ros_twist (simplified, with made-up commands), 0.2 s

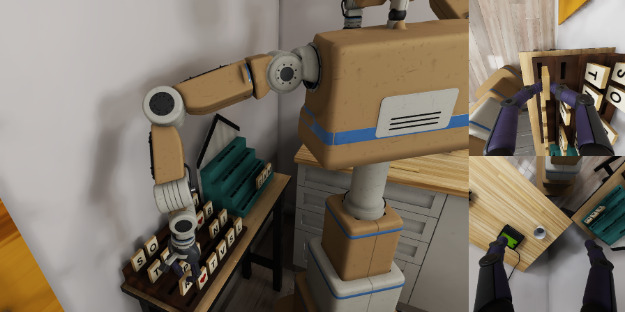R 397 -101 1304, 0 0 -100, 0 100 0, 126, tips 0 -74 146, 0 74 147. L -107 594 922, 8 11 -99, 61 78 14, 7, tips 0 11 146, 0 -13 146. Base. Camera -705 515 1646, 85 -12 -51, -18 -98 -6

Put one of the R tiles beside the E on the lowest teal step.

right_twist: {linear: {x: 0.000, y: 0.000, z: 0.000}, angular: {x: 0.00, y: 0.00, z: 0.00}}
right_gripper: {position: 0.126}
right_thumb: {thumb_x: 0.000, thumb_y: 0.000, thumb_z: 0.000}
right_index: {index_x: 0.000, index_y: 0.000, index_z: 0.000}
left_twist: {linear: {x: 0.070, y: -0.001, z: 0.072}, angular: {x: 0.00, y: 0.00, z: 0.00}}
left_gripper: {position: 0.000}
left_thumb: {thumb_x: 0.000, thumb_y: 0.000, thumb_z: 0.000}
left_index: {index_x: 0.000, index_y: 0.000, index_z: 0.000}
cmd_vel: {linear: {x: 0.000, y: 0.000}, angular: {z: 0.00}}
